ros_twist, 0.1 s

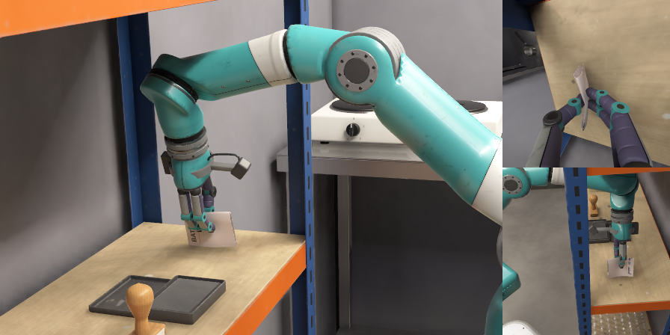R 339 -394 996, -24 -23 -94, 68 65 -33, 0, tips 0 -5 124, 10 6 124, -10 6 125. Camera 758 716 1380, -40 -88 -25, -91 42 -4

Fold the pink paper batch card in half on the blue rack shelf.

twist: {linear: {x: 0.000, y: -0.006, z: -0.011}, angular: {x: -0.48, y: 0.48, z: -0.01}}
gripper: {position: 0.000}
thumb: {thumb_x: 0.000, thumb_y: 0.000, thumb_z: 0.000}
index: {index_x: 0.000, index_y: 0.000, index_z: 0.000}
middle: {middle_x: 0.000, middle_y: 0.000, middle_z: 0.000}
